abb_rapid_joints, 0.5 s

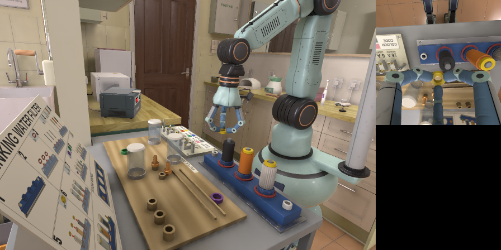R joints 6 -13 130 0 53 -62, 278 -33 152, 0 -1 -100, 56 83 -1, 23, tips 0 -20 133, 16 9 133, -17 9 133. Torso joints 221. Base. Camera 719 475 382, -49 -82 -31, -87 50 6
MoveAbsJ [6.2,-13.2,130.2,0.5,53.0,-62.2], vmax, fine, tool0;
g_MoveTo 22.9;
Set_thumb [0.0,-20.2,132.5];
Set_index [16.3,9.1,132.9];
Set_middle [-17.1,9.4,132.7];
Set_torso [220.9];
Set_base [0.0,0.0,0.0];

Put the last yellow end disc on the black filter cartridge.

MoveAbsJ [2.0,-14.6,132.9,0.3,52.0,-60.7], vmax, fine, tool0;
g_MoveTo 7.8;
Set_thumb [0.0,-15.7,130.0];
Set_index [8.9,5.2,128.2];
Set_middle [-9.5,5.5,128.1];
Set_base [-0.2,0.1,0.0];
